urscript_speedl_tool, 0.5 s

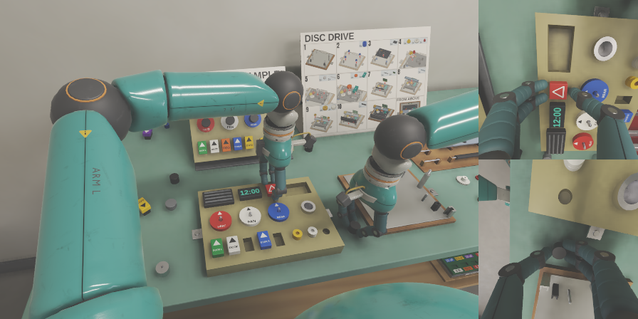R 257 498 350, 0 100 0, -45 0 90, 16, tips 0 -17 146, 12 15 147, -12 16 147. L 83 469 433, 2 100 -3, 19 -3 -98, 33, tips 0 26 146, 12 -24 147, -12 -24 146. Base. Camera 1319, 1 67 74, 100 -1 0

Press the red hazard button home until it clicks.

speedl(in_tool([0.000, 0.000, 0.000, 0.00, 0.00, 0.00]), a=5) # right
rq_move(255) # right
set_thumb([0.000, 0.007, -0.002]) # right
set_index([0.000, -0.003, -0.002]) # right
set_middle([0.000, -0.007, -0.003]) # right
speedl(in_tool([0.000, -0.045, -0.026, 0.05, -0.02, -0.02]), a=5) # left
rq_move(188) # left
set_thumb([0.000, 0.000, 0.000]) # left
set_index([0.000, 0.000, 0.000]) # left
set_middle([0.000, -0.003, 0.000]) # left
set_base([0.000, 0.000, 0.000])
